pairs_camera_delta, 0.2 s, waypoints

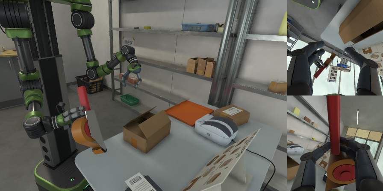R -256 68 705, 88 -35 -31, -36 -8 -93, 15, tips 0 -16 145, 12 17 147, -12 16 145. L -88 -69 1044, -23 96 -13, 97 21 -14, 54, tips 0 36 145, 12 -35 147, -12 -35 147. Base. Camera 666, 4 -92 -39

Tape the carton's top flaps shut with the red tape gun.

R: position x=+1 y=-1 z=+0 rotation rx=+0.0 ry=-0.2 rz=+0.3 grip=-14 thumb thumb_x=+0 thumb_y=+30 thumb_z=-16 index index_x=+0 index_y=-27 index_z=-13 middle middle_x=+0 middle_y=-23 middle_z=-11 | L: position x=+0 y=+0 z=+0 grip=+1 thumb thumb_x=+0 thumb_y=+1 thumb_z=+0 index index_x=+0 index_y=+0 index_z=+0 middle middle_x=+0 middle_y=+0 middle_z=+0 | base forward=+0 left=+63 turn_left=-4.3
